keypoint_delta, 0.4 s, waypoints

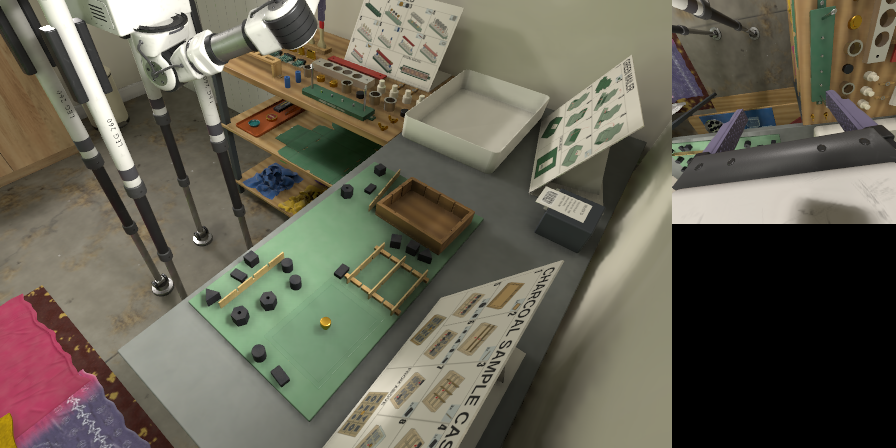R -71 414 1207, 0 100 0, 57 0 82, 110. Base. Camera 1526, 1 72 69, 100 -2 0

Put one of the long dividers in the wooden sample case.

R500500500500500500500500500 B598500503
